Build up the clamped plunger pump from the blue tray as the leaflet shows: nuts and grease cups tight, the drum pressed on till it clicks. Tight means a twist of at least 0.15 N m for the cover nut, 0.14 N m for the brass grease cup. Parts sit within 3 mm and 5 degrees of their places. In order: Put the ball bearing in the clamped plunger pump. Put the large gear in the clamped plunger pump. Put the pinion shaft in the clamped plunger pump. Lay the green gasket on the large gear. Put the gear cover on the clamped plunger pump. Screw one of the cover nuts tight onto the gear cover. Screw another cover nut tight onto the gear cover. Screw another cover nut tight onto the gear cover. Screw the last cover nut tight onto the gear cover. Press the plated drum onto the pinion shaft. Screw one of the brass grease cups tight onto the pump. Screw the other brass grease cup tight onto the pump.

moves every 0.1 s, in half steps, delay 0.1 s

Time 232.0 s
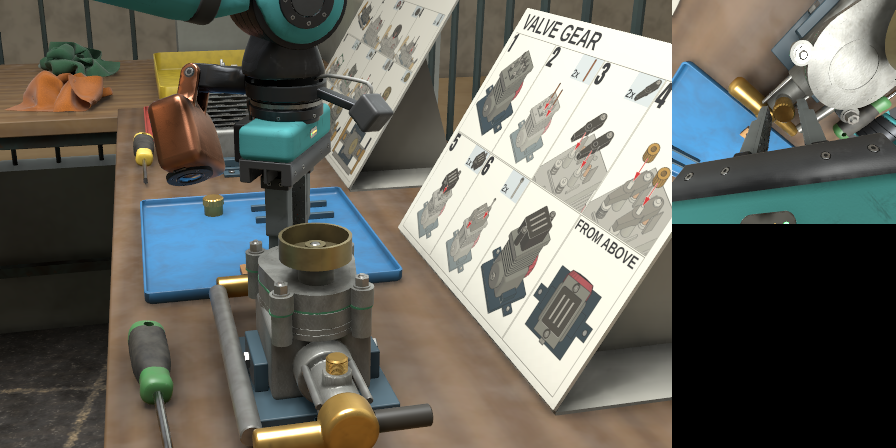C520 R489575434500600500482500402034

R498498500498444500467
hold
R498498500
hold
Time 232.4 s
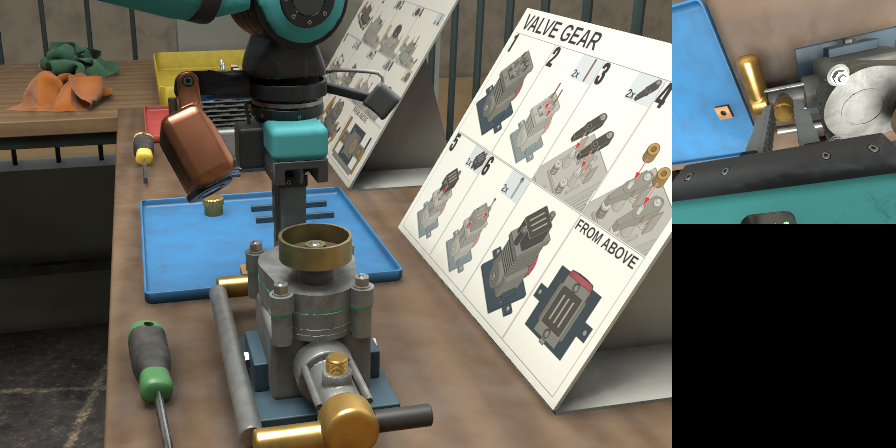C520 R489575434500600500526500404025

R498498499500508500500
R498498499500546500500
R498498499500592500500
R498498500500628500500
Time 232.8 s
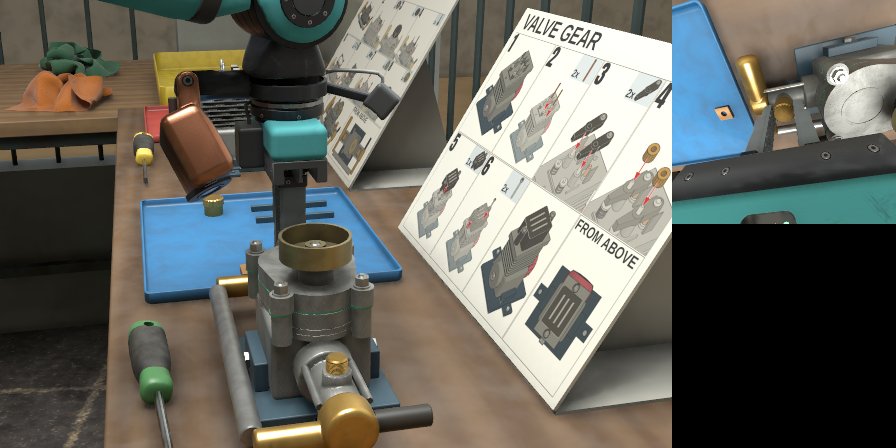C520 R489575434500600500521500402025

R498498500500642500500
R498498500500646500500
R497498499500648500500
R499498498500648500500
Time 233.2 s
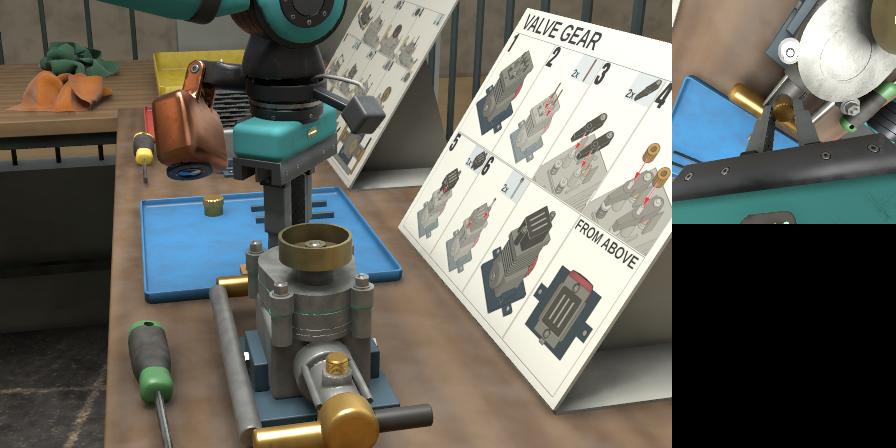C520 R489575434500600500458500409025

R499498499500648500500
R498498499500648500500
R498498499500648500500
R498498500500648500500
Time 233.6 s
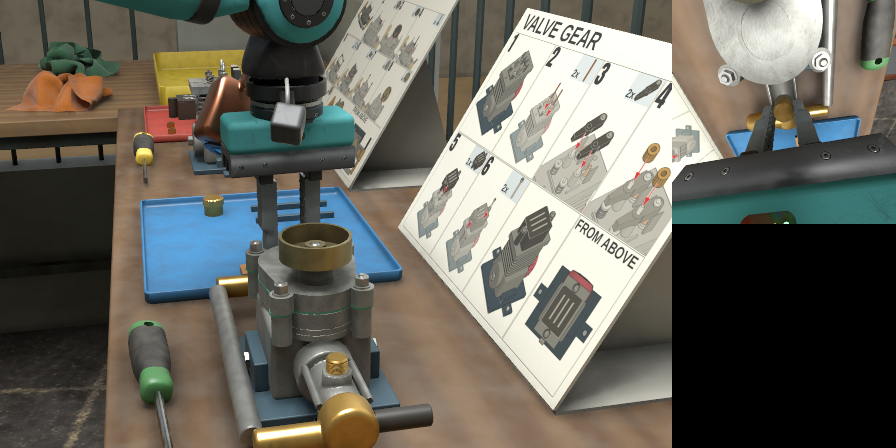C520 R489575435500600500402500480025

R498498498500648500500
R498498498500648500500
R497498499500648500500
R497498500500648500500
